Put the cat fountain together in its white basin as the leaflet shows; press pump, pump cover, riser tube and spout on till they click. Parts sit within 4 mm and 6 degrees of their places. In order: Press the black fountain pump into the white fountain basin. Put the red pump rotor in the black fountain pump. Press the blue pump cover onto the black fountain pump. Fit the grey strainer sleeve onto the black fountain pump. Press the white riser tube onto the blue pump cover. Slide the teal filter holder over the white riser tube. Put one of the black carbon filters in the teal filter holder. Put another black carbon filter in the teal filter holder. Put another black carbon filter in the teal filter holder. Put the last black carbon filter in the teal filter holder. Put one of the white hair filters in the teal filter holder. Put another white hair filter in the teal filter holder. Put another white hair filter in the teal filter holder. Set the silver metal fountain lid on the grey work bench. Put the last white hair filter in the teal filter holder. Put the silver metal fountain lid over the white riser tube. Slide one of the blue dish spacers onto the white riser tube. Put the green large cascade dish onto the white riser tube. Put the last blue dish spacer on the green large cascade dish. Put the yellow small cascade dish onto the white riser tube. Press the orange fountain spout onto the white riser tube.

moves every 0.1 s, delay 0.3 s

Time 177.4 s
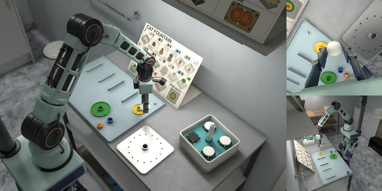C546 R506770492500600499518499402047e457637456

R543497471500488499500
R543497471500488499500
R544497471500489500500
R543497472500490500500
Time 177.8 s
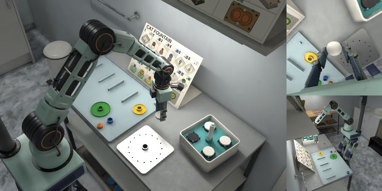C546 R524768479500600499536499407047e467639448

R543498472500490499500
R542500472500491499500
R538503474500493499500
R532507479500495500500
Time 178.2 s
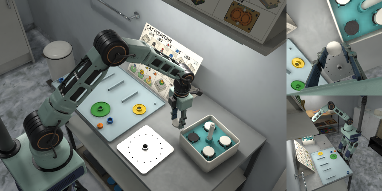C546 R543767466499600499551499414047e478644440

R518511489
R506513496
R501508500
hold
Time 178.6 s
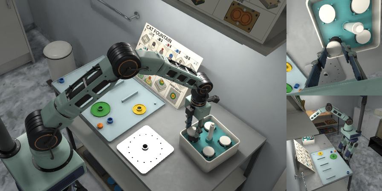C546 R556770457499600499557500418047e486652435

R500500500
hold
hold
R500501500
R500503500
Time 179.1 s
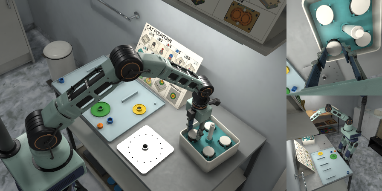C546 R557772457499600499557499418047e487653436

R500505500
R500505501
R500505500
R500506500
R500506500
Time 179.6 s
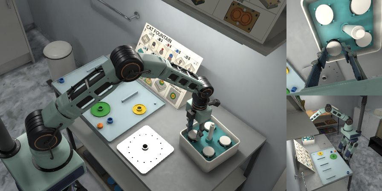C546 R557774457499600499557499418047e487654436

R500504500
hold
hold
R500500500500500500510
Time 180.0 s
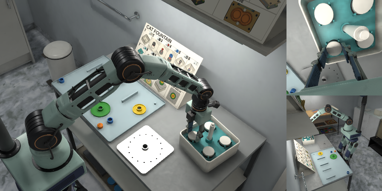C546 R557776457499600499557499418047e488655436

R500500500500500500507
hold
hold
hold
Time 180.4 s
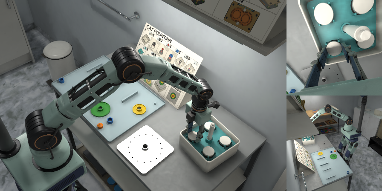C546 R557776457499600499557499418054e488655436

R500495500
R500486500
R494477499
R485471499500499500500
R472478498
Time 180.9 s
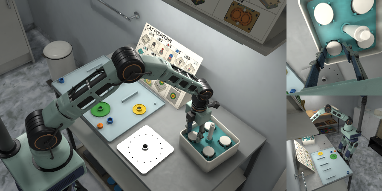C546 R557775457499600499557499418054e487654436

R459496497500498500491
R452510496
R452515496500497501500
R453517495499497501500
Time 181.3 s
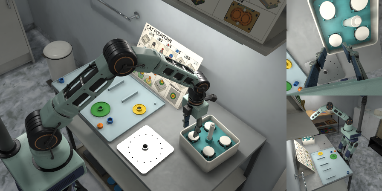C546 R548765456500600499558499419054e479642434

R454518496499497501500
R454518497500498501500
R454518496500498501500
R457517496500498501500
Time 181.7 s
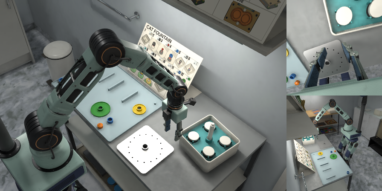C546 R527772455500600499562499421050e471635434

R463515497500498500500
R474511498
R485509499
R492506499
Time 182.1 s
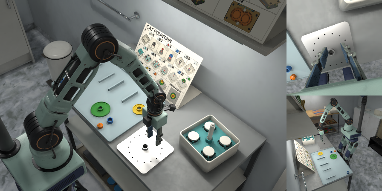C546 R508780453500600499564499423045e467633436

hold
hold
hold
R501501500
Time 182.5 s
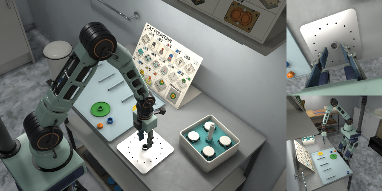C546 R501783453500600499564499424045e467633437

R500506500
R500512500
R500515500
R500516500
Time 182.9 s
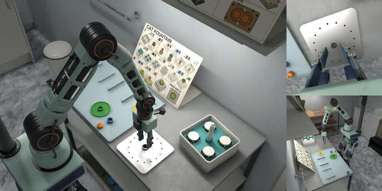C546 R502783453500600499565499424045e468634437

R500512500
R501508500
R501504500
hold
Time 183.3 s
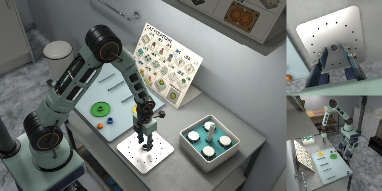C546 R501790453500600499565499424045e472638439

hold
R500499500500500500475
hold
R500500500
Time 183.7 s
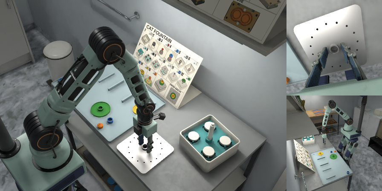C546 R502791453500600499565499424045e473639440

hold
hold
hold
hold
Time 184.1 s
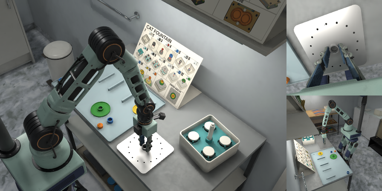C546 R502791453500600499565499424031e472639440

hold
R500492500
R500481500
R501467500
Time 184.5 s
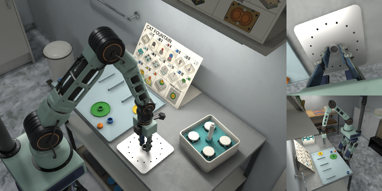C546 R502791453500600499565499424031e472639440

R502456499500501500500
R504451498
R507451498500502500500
R512452497
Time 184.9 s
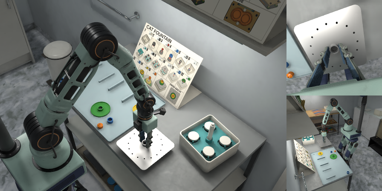C546 R502778453500600499564499423031e464630435

R517454495500502501500
R525458492500502501500
R532464490500502500500
R539474488500502499500
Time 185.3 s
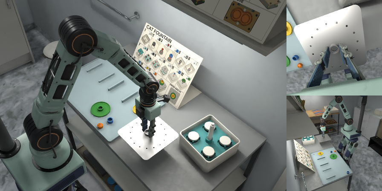C546 R507757451500600499562500421031e453621427

R544483487500502499500
R548489488500502500500
R549492491500502500500
R549493497500502499500
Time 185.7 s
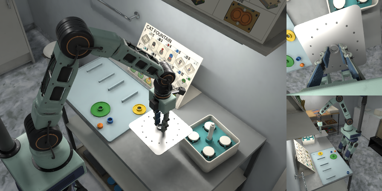C546 R523745446499600499560500420031e456622424

R549493503500502498500
R549493510500502499500
R547494514500502499500
R547495517500502498500
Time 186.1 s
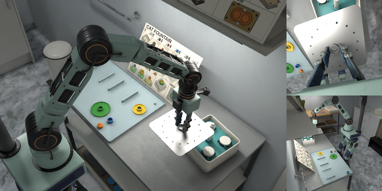C546 R545742444499600499557500418031e469631426

R546496517
R541500515500501499500
R533505513
R520509508
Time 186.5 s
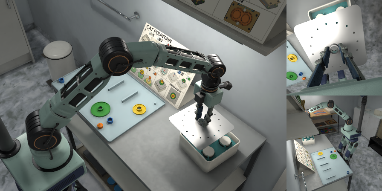C546 R565740451499600498555499416031e483646431

R507511503
R501506500
hold
hold
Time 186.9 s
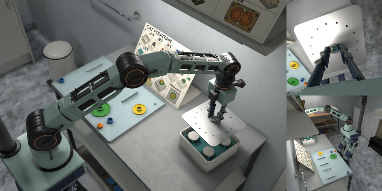C546 R574744454499600498554499416031e491658433

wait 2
R500501500
R500503500
R499504500
R499504500
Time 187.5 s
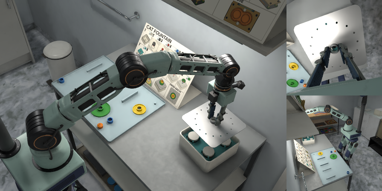C546 R574744454500600498554499416031e491658433

R500504500
R500505500
R500505500
R500505500
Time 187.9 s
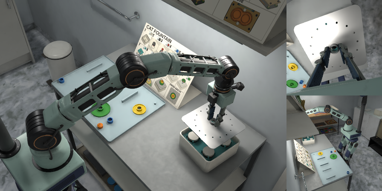C546 R574747454499600498554499416031e491658433

R500504500
R500505500
R500505500
R499505500
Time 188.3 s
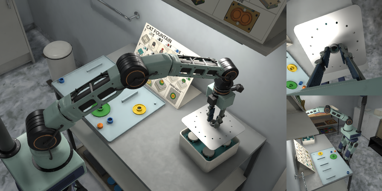C546 R574749454500600498554499416031e492659433

hold
R500500500
hold
hold
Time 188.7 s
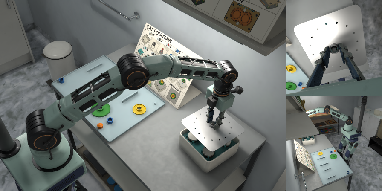C546 R574751454499600498554499416031e492659433

R500506500
R500514500
R500522500
R500525500
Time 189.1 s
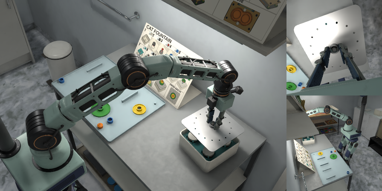C546 R574752454500600498554499416031e492660433

R499526499
R500523500
R500518500
R500514500
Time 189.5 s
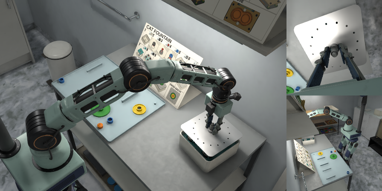C546 R574763454499600498554499416031e494664434

R500509500
R500506500
R500502500
hold
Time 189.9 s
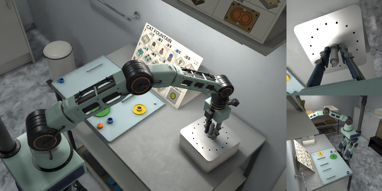C546 R574770454499600498554499416031e495667434

hold
R499501500500500500511
hold
R500500500
hold
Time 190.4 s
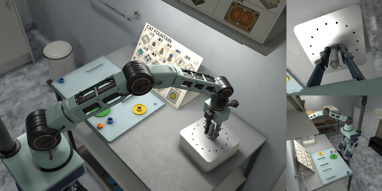C546 R574771454500600499554499416031e495668434

R500495499
R500486499
R500472500
R500459500
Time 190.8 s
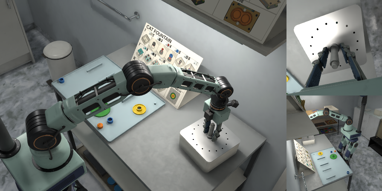C546 R574771454499600499554499416042e495667434

R497452501
R491452501500500500500
R477466503
R461485505
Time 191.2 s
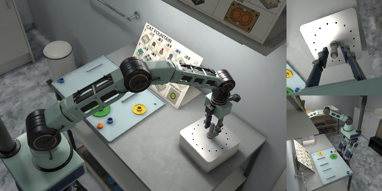C546 R574757454500600499554499416042e492659433

R450502506
R448511506
R449514506500499501500
R449516506e473478505
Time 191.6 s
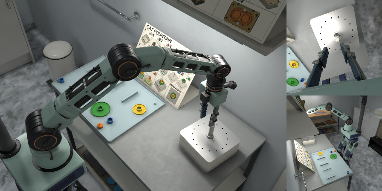C546 R562745456500600499554499416042e480643433

R450517506
R450518507
R450517508500499501500
R451517510
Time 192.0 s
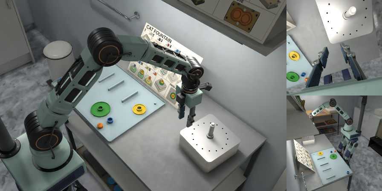C546 R539752458501600499555499417042e468632434

R451517513
R451517516
R453517518
R454517520500499501500
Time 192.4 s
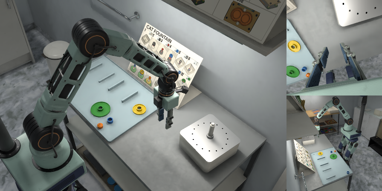C546 R518759462500600499556499417042e459627436

R455517522
R456517523
R456517524
R456517525500499500500
